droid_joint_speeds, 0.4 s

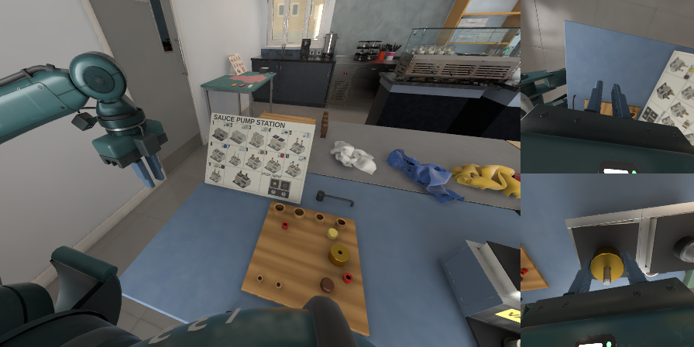R joints 116 77 -117 94 -85 88 11, 425 -470 168, 0 0 -100, 7 -100 0, 52. L joints 119 83 -98 124 105 -105 -49, 327 352 261, 0 0 -100, 100 -4 0, 17. Torso joints 361. Base. Camera 111 26 521, 74 24 -63, 30 -95 0

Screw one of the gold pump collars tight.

[0.18, -0.03, -0.19, 0.00, 0.05, -0.01, 1.91, 0.58, 0.02, -0.01, 0.02, -0.02, 0.03, -0.03, 0.00, 0.84, -0.012, 0.000, 0.000, 0.000]
